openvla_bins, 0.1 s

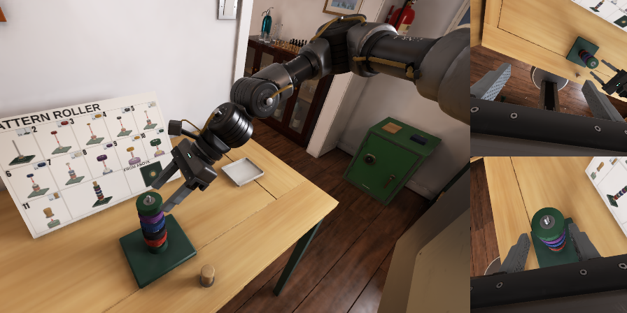R -156 82 491, -71 70 9, -50 -58 65, 60. L -331 -87 164, -11 78 62, 64 -42 64, 110. Camera 582, 11 -78 -62

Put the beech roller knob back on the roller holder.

141 136 132 135 136 119 117 128 128 128 128 128 128 255
